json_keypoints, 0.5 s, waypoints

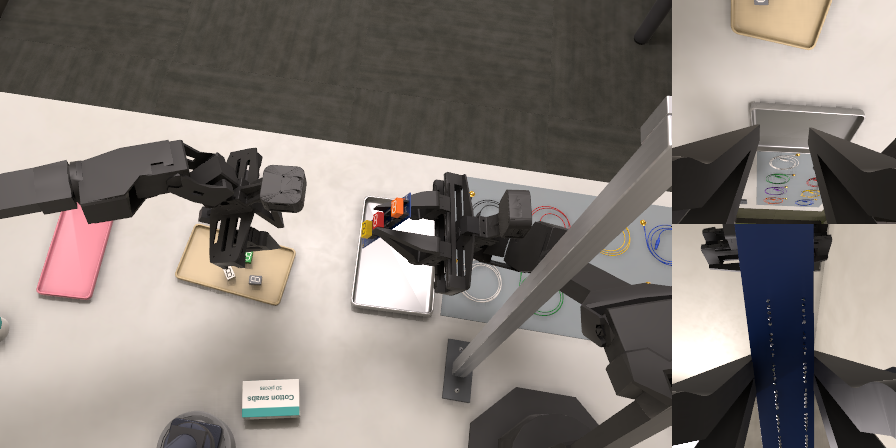R 283 -203 248, -12 90 41, -99 -12 -3, 26. L 281 -64 149, 5 -47 -88, 100 7 2, 29. Camera -27 -196 938, 39 7 -92, 17 -99 0
{"right": {"points": [297.7, -311.4, 199.3, 305.8, -200.1, 249.0, 260.0, -205.8, 247.8]}, "left": {"points": [274.6, -7.2, 255.0, 305.1, -62.1, 149.9, 256.3, -65.4, 148.8]}}

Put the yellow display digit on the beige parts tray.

{"right": {"points": [297.7, -311.4, 199.3, 300.8, -200.7, 248.9, 265.0, -205.2, 248.0]}, "left": {"points": [257.4, -32.5, 308.9, 294.5, -133.7, 250.9, 246.3, -139.2, 249.9]}}
